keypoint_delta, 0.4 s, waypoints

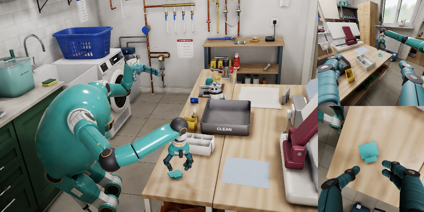R 17 827 1170, -6 98 21, 98 3 17, 51, tips 0 -35 145, 12 33 146, -12 33 146. L -120 588 1741, 45 19 -87, -89 3 -45, 126, tips 0 75 145, 12 -74 147, -12 -74 147. Base. Camera 899, -3 41 91, 100 8 0

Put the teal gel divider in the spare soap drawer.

R499546508516501499482501493t500512500i500488500m500488500 L500500500 B500500500
